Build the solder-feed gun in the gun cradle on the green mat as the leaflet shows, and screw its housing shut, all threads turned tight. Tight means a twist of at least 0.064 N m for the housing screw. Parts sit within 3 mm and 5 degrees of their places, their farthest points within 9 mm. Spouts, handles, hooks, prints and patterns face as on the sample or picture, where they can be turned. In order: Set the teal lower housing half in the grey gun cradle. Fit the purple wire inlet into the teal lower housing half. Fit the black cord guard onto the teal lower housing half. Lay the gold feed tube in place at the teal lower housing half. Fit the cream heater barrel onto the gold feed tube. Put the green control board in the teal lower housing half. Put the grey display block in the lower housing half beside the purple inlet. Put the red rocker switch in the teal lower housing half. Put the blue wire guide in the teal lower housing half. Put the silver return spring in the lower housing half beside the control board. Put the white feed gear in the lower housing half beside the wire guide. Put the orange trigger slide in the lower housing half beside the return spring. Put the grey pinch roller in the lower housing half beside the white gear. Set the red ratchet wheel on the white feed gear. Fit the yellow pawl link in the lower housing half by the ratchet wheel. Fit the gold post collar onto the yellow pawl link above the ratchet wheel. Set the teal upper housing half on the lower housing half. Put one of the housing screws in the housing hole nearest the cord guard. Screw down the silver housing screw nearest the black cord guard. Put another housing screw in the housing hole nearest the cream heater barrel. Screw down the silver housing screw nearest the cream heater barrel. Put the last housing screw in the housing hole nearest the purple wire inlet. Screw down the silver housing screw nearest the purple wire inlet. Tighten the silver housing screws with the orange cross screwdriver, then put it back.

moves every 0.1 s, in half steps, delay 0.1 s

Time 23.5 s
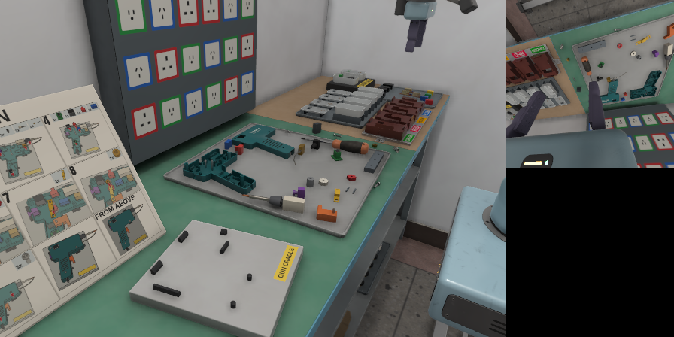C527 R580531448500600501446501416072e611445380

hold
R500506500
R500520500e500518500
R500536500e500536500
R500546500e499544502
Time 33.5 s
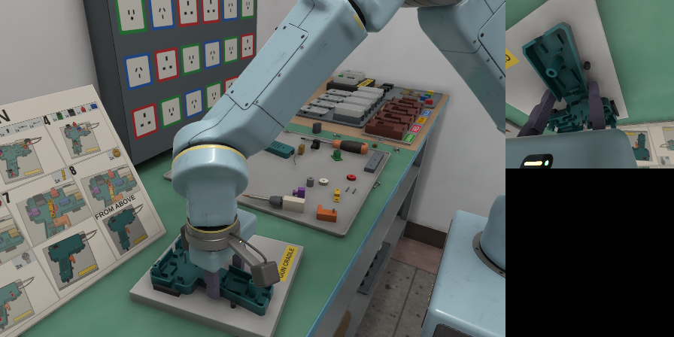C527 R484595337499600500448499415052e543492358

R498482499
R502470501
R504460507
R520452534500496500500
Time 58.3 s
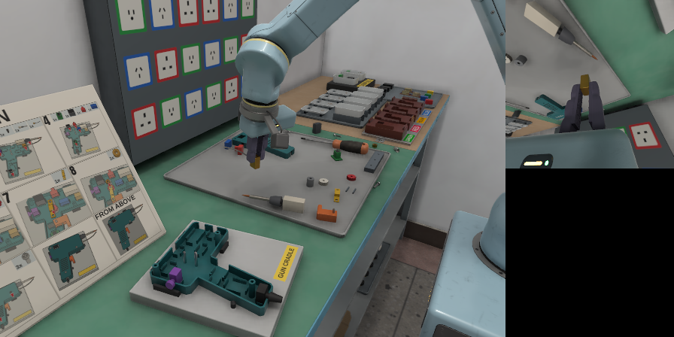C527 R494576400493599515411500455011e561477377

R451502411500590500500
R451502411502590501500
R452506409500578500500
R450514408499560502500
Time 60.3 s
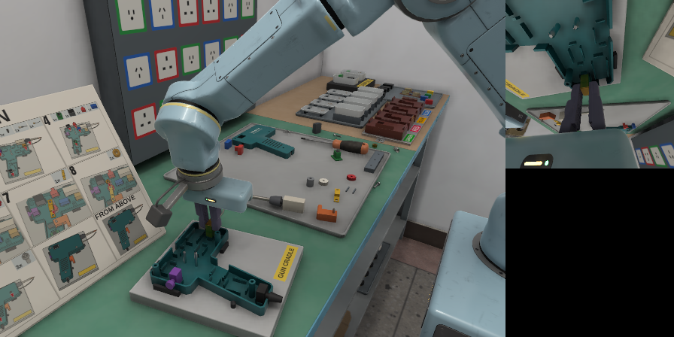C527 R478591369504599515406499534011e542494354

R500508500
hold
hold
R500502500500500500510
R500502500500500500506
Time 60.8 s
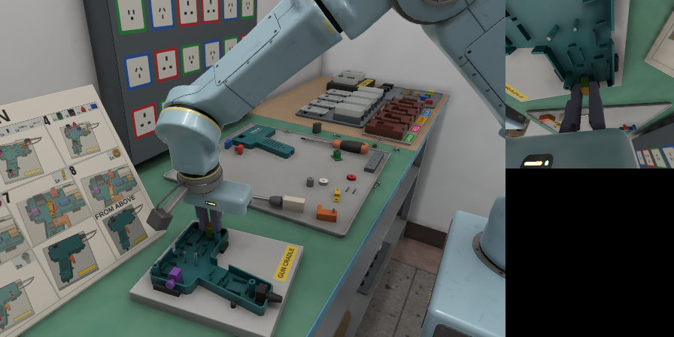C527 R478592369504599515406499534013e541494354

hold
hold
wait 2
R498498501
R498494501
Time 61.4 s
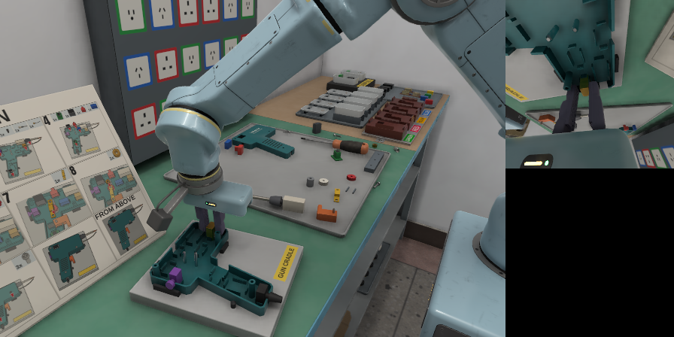C527 R478592369504599515406499534017e541495354

R499482502
R507466504498494499500
R530462518496468501500
R555466533496442501512
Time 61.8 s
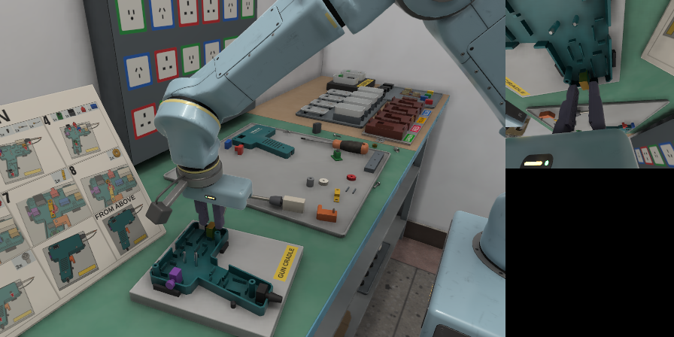C527 R479587370504599514405499530017e545490357

R570478541494422500500
R572492540492414500500
R574500542490410497500
R576500541493408496500
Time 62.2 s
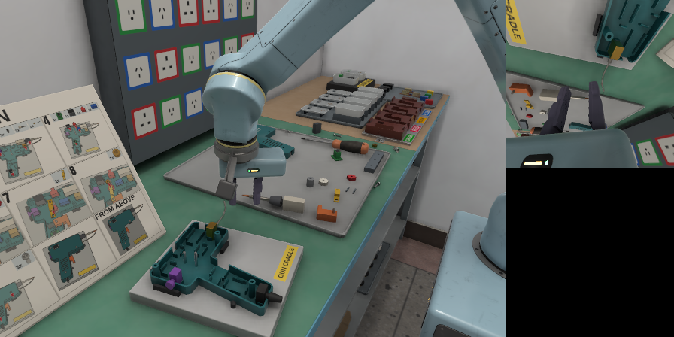C527 R495583380496600508407499464029e558478370

R574502540493408494500
R574504540493408494500
R572516542496412493500
R568528539498422493500
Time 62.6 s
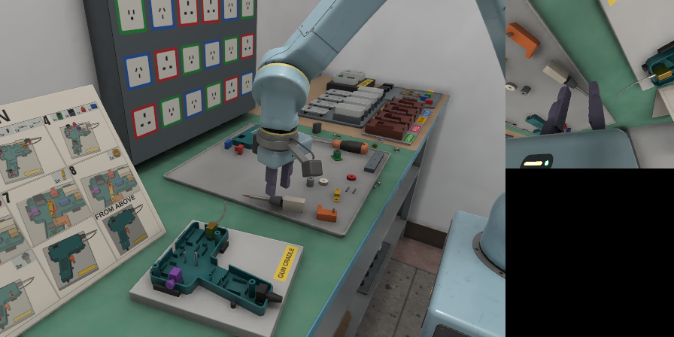C527 R509584389496600502443500418029e567474383

R549536525497450495500
R527534515499480498500
R511522505
R504508501500498500500
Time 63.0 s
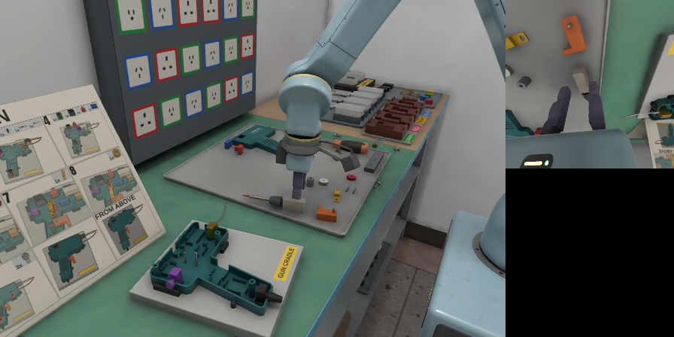C527 R518592394499600500471500404029e567475389

R500500500500500500500
hold
hold
R501508502
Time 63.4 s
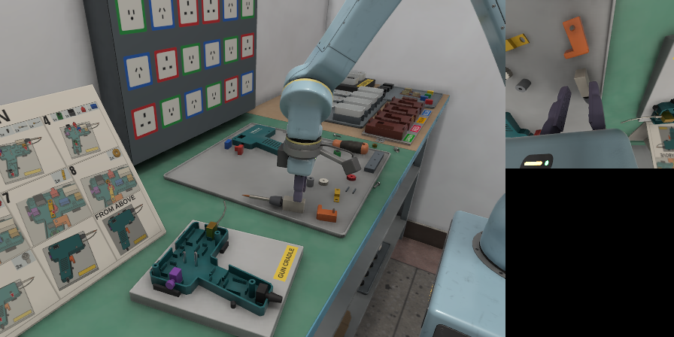C527 R518592394499600500471500404029e567475389

R501518504501500498500
R501524504
R499520502
R501512502
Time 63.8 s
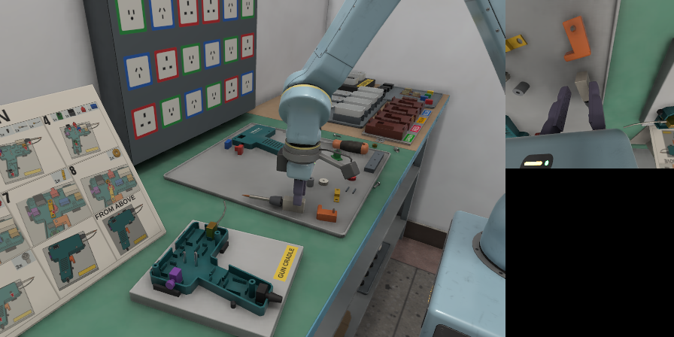C527 R518595394500600500471500404029e564477390

hold
hold
R500500500500500500480
hold
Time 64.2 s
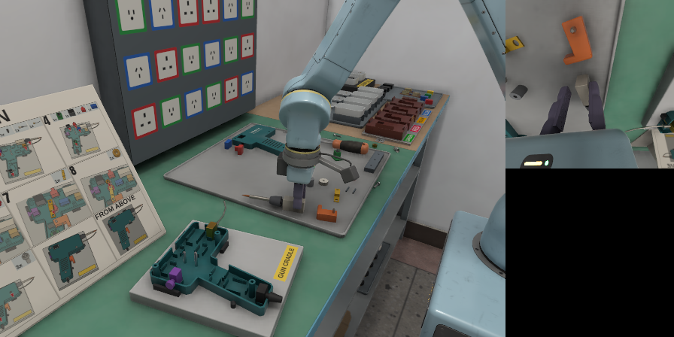C527 R519596395500600501471500404029e563477390

hold
hold
hold
hold
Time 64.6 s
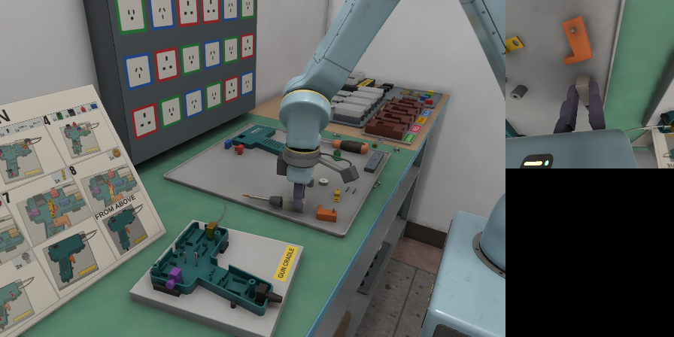C527 R519596395500600501471500404016e563477390

hold
hold
R500484500
R498464499500502500500
R495434497500508500500
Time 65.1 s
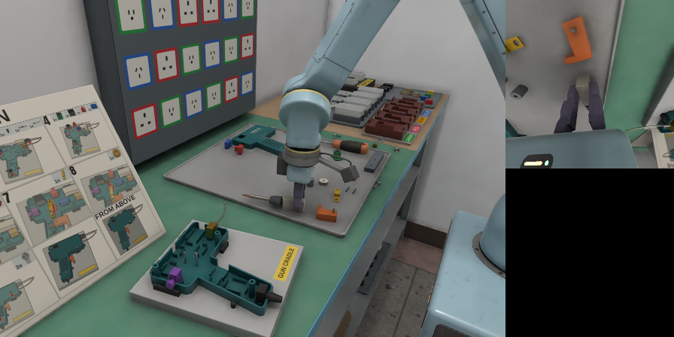C527 R518594395500600501471501404016e566476389

R484416492500518500500
R460424479500546500500e524482473
R435448464500572500500e489500470
R419474456500584500500
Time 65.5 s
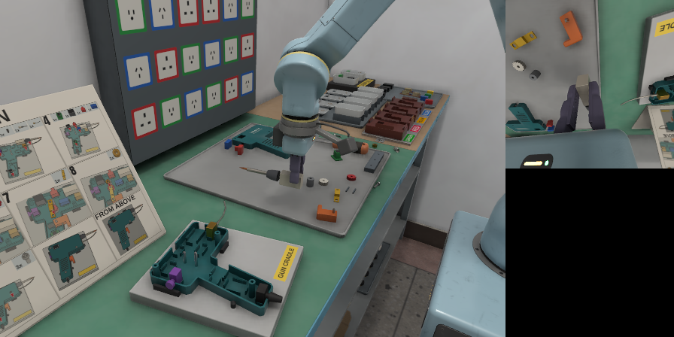C527 R510577390500600501441500419016e571472383

R415492455500584500500
R411500454500586500500
R413502452500586500500
R413502452499588502500
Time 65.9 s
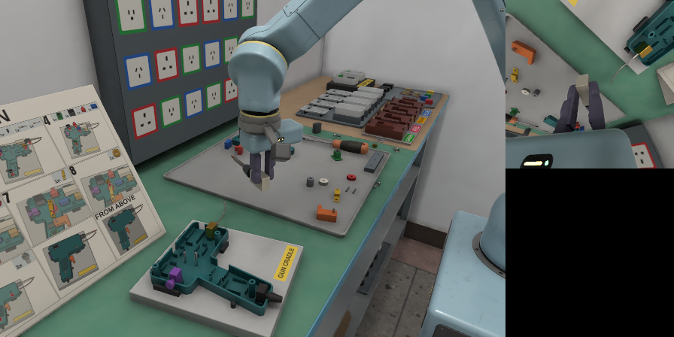C527 R494576381500600501407500463016e558478375

R415504455499584502500
R417508455500578500500
R422516457500564500500
R442522468499540502500
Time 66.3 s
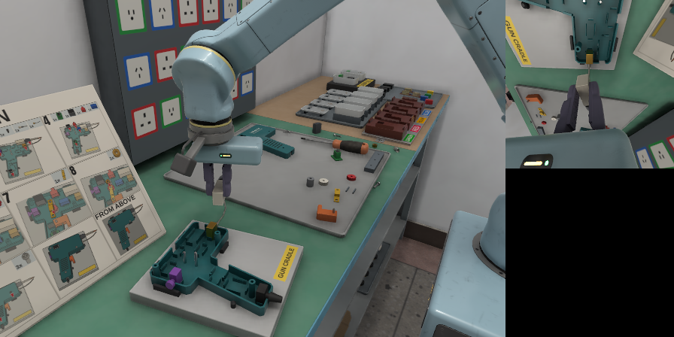C527 R476577371501600500402500522016e546489365

R467524483
R487516494500502500500
R496506499500500500500
R500500500
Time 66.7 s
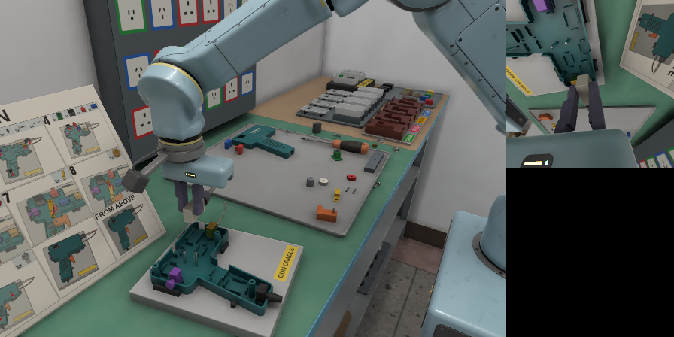C527 R470581367500600500406500534016e542493363

hold
hold
R501506498
R501512498
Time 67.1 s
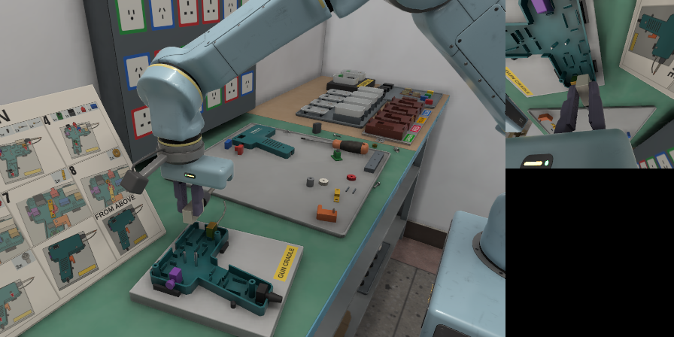C527 R470582367500600500406500534016e542493363

R501520498
R502526501
R500528500
R500526500
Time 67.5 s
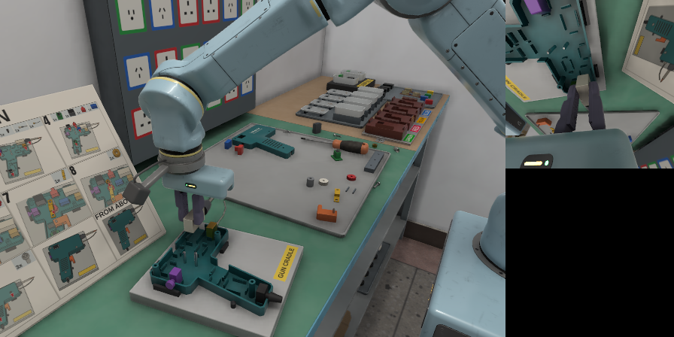C527 R470587367500600500406500534016e540495363

R500522500
R500518500
R500514500
R500512500
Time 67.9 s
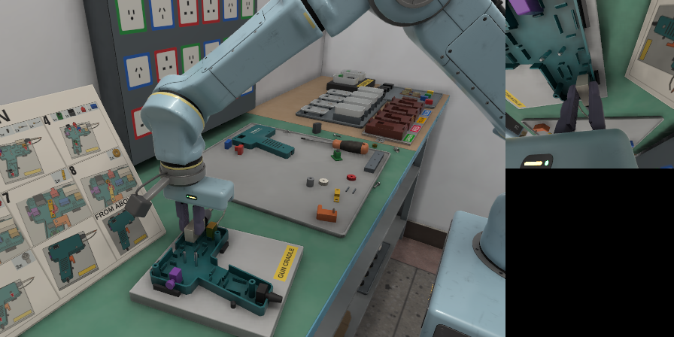C527 R470591367500600500406500534016e538497363

hold
hold
hold
R500500500500500500510
R500500500500500500506
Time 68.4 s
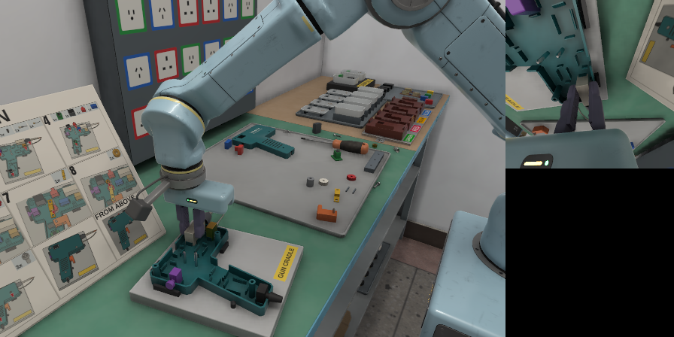C527 R470592367500600500406500534016e538497363

hold
hold
hold
hold
R498500501
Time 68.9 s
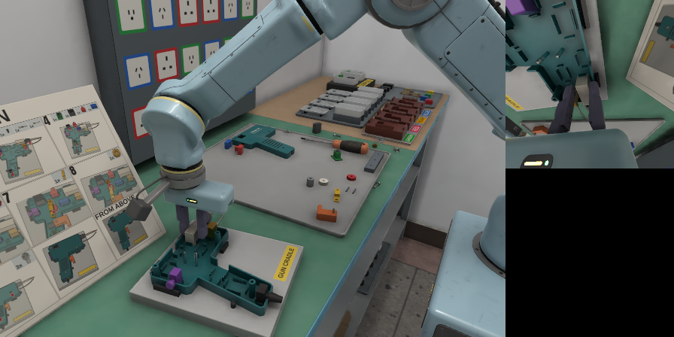C527 R470592367500600500406500534022e538497363

R497496503
R499480504
R506464508
R531460533499496502500
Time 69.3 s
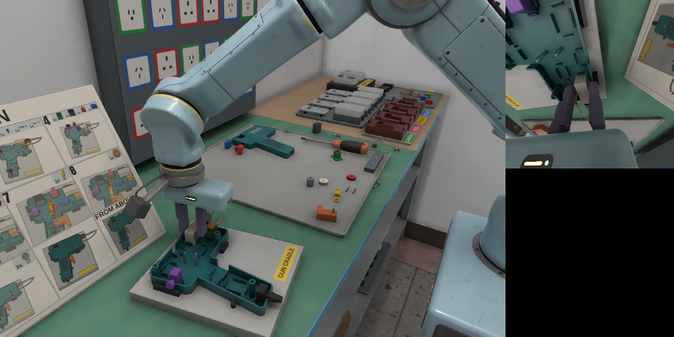C527 R470588368500600500406500533022e540495363

R556464562500492500503
R575478584500488500500
R580494587500484500500
R583500592500482500500
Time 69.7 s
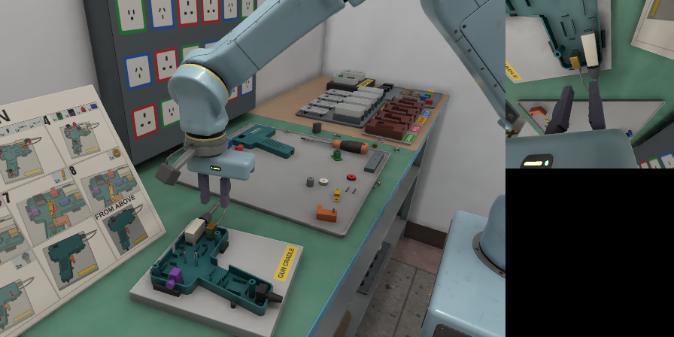C527 R482583382499600500404499527025e550485372

R583500592501480498500
R585500593501480498500
R584500590500480500500e547474556
R583500592500482500500e549478556
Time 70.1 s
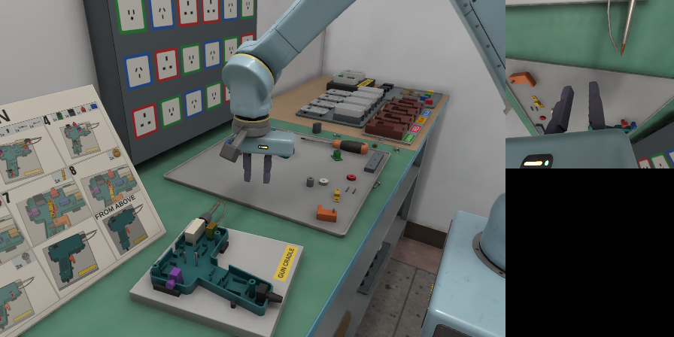C527 R500583402499600500401499512025e560478384

R583500594500482500500
R583500592501480498500
R584498590502480499500
R584500590502482501500
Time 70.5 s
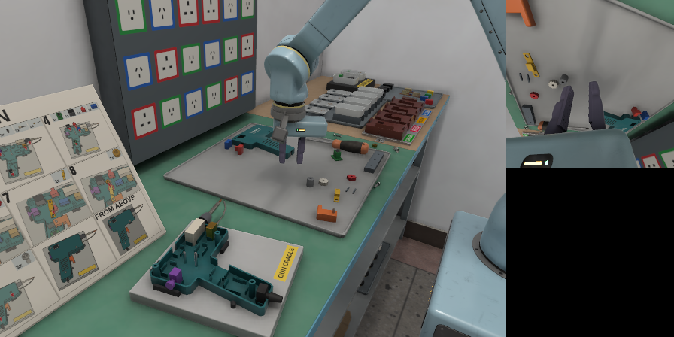C527 R520583425500600500400500495025e570475395

R583500592500482500500
R583500592500480500500
R583504592501480498500
R579518585501484498500
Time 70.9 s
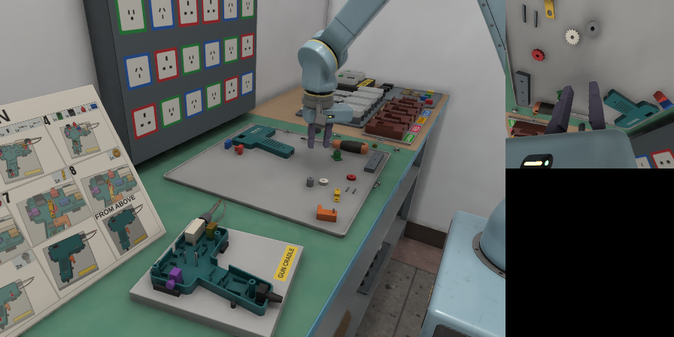C527 R538583445499600501402500481025e579474405

R569532576500490500500
R544538551500496500500
R522536526
R508524510
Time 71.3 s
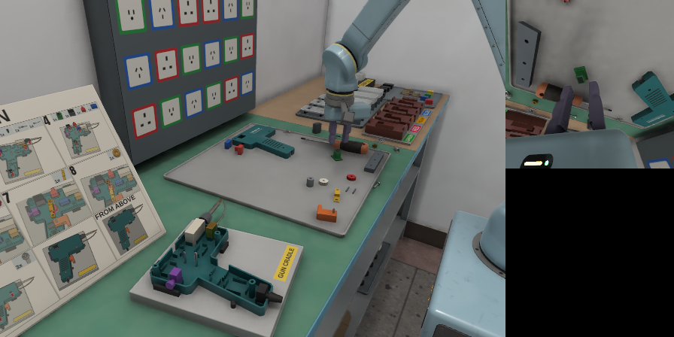C527 R548590456500600500403500476025e581478415

hold
hold
hold
R500510500
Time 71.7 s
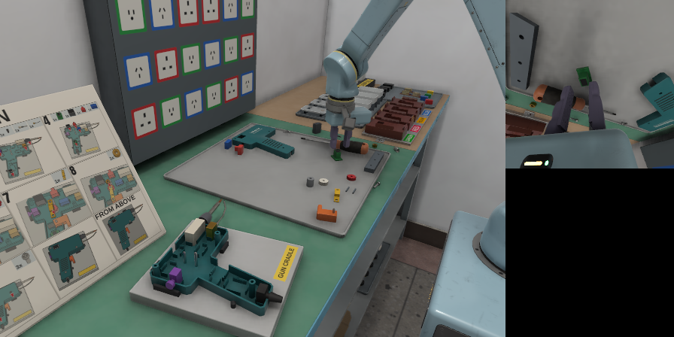C527 R548592457500600500403500477025e581479415

R500518500
R502520501
R504518501
R504512501
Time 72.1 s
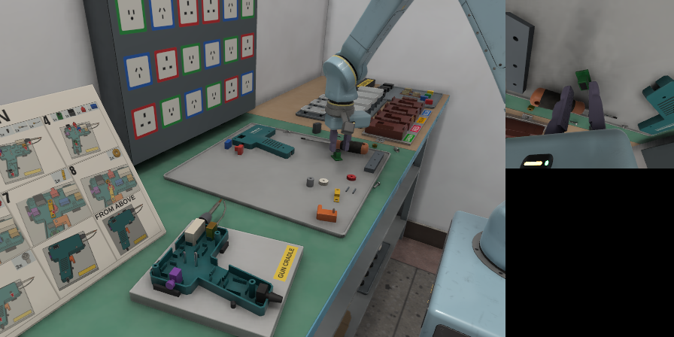C527 R549595457500600500403500477025e579481418

hold
hold
R500500500500500500484
hold
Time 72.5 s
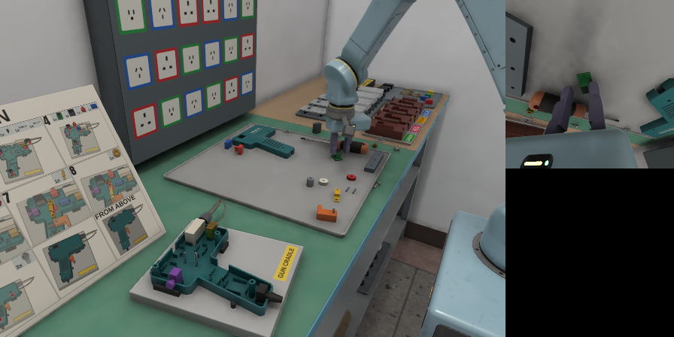C527 R549596457500600500403500477022e579481418

hold
hold
hold
R500500500500498500496
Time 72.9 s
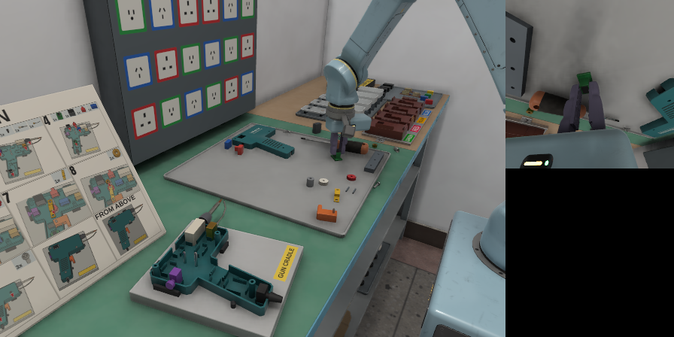C527 R549596457500600500403500477012e579481418

hold
R500500500500500500500
hold
hold
R500480500
